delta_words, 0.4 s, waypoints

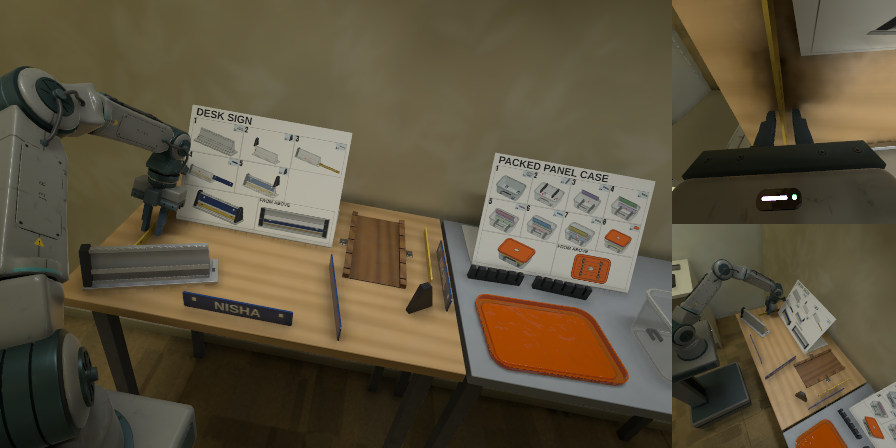R -372 625 789, -21 94 -25, 97 18 -15, 23. Camera 1496, 8 57 82, 99 -14 0

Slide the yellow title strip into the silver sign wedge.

R down 2 cw 1 close 23
